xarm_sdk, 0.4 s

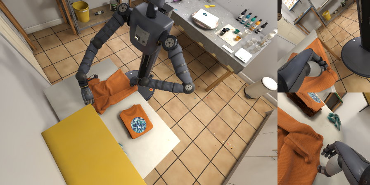R 678 -7 50, 12 -2 -99, 34 94 2, 36, tips 15 21 124, 21 72 125, 4 72 125, -12 72 121, -28 74 110. L 297 141 31, 0 -2 -100, 13 99 -2, 0, tips 13 -47 123, 21 -53 126, 2 -50 127, -12 -47 122, -28 -49 110. Base. Camera 812 458 1040, -42 -21 -89, -65 75 13
right.set_servo_cartesian([677.6, -7.1, 50.2, 178.9, 6.7, 160.3])
right.set_gripper_position(318)
right.move_thumb(15.0, 21.4, 124.3)
right.move_index(20.9, 72.1, 125.4)
right.move_middle(4.2, 72.4, 125.1)
right.move_ring(-12.3, 72.3, 121.2)
right.move_little(-27.7, 74.5, 109.6)
left.set_servo_cartesian([296.9, 141.1, 30.8, -178.9, 0.1, 172.4])
left.set_gripper_position(0)
left.move_thumb(13.2, -47.3, 123.0)
left.move_index(21.3, -53.0, 126.4)
left.move_middle(2.4, -49.8, 126.6)
left.move_ring(-12.5, -47.0, 121.9)
left.move_little(-28.1, -49.0, 109.6)
base.move(0.0, 0.0, 0.0)

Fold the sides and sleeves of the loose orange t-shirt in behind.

right.set_servo_cartesian([678.3, -6.2, 21.5, 178.7, 8.0, 162.5])
right.set_gripper_position(319)
right.move_thumb(15.0, 21.5, 124.3)
right.move_index(20.6, 72.8, 125.7)
right.move_middle(4.1, 72.7, 125.3)
right.move_ring(-12.3, 72.4, 121.2)
right.move_little(-27.6, 74.6, 109.5)
left.set_servo_cartesian([296.8, 141.0, 30.8, -178.9, 0.1, 172.4])
left.set_gripper_position(3)
left.move_thumb(20.7, -80.6, 102.0)
left.move_index(18.8, -27.4, 114.3)
left.move_middle(5.2, -36.4, 118.9)
left.move_ring(-12.5, -47.9, 121.9)
left.move_little(-27.6, -49.4, 109.6)
